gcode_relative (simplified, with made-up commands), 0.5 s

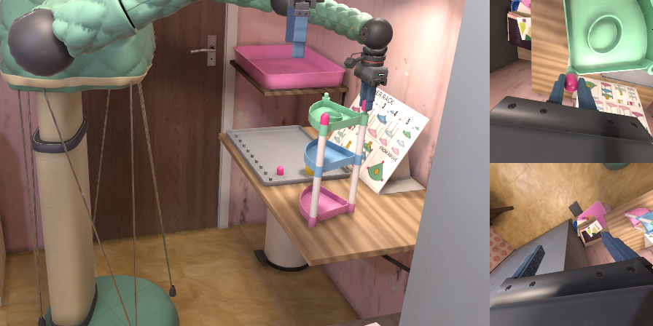R 523 -763 1463, 0 0 -100, 0 100 0, 110. L 823 -211 1162, 0 0 -100, -27 96 0, 24. Base. Camera 382 -1832 1712, 5 91 -42, 100 -3 5

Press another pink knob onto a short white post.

T1 G91 G1 X-1.2 Y0.2 Z0.6
T2 G91 G1 X-1.1 Y0.6 Z-21.1 A0.0 B0.0 C0.0 S0.0
